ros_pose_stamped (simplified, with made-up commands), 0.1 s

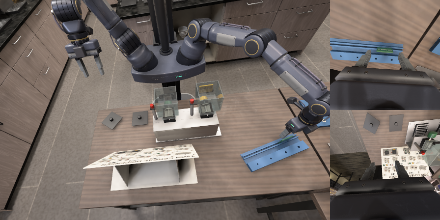R 378 -296 402, 34 0 -94, 0 100 0, 56. L 602 525 95, 0 0 -100, -27 96 0, 78. Base. Camera 896 22 832, -56 -7 -83, 6 99 -13
right_pose: {position: {x: 0.3776, y: -0.2964, z: 0.4025}, orientation: {x: -0.001, y: 0.985, z: 0.000, w: 0.175}}
right_gripper: {position: 0.0562}
left_pose: {position: {x: 0.6018, y: 0.5255, z: 0.0951}, orientation: {x: 0.136, y: -0.991, z: 0.002, w: 0.001}}
left_gripper: {position: 0.0781}
base: {forward: 0.0000, left: 0.0000, turn_left: 0.000}

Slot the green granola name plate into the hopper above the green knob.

right_pose: {position: {x: 0.3779, y: -0.2962, z: 0.4024}, orientation: {x: 0.000, y: 0.985, z: 0.001, w: 0.175}}
left_pose: {position: {x: 0.6020, y: 0.5264, z: 0.0931}, orientation: {x: 0.136, y: -0.991, z: 0.002, w: 0.001}}
base: {forward: 0.0001, left: 0.0000, turn_left: 0.000}
